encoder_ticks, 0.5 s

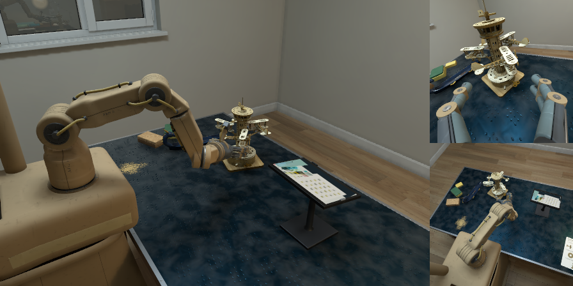R joints 21 66 93 96 72 -81, 540 7 894, 78 54 -32, 53 -84 -14, 94, tips 0 -55 122, 10 53 124, -10 53 124. Torso joints 447. Camera -6 -786 1399, 47 76 -46, 85 -53 -1
2287,2800,3105,3142,2862,1122,94,0,-55,122,10,53,124,-10,53,124,447

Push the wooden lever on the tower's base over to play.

2157,2936,3208,3544,3026,673,94,0,-54,122,10,54,123,-10,54,123,447
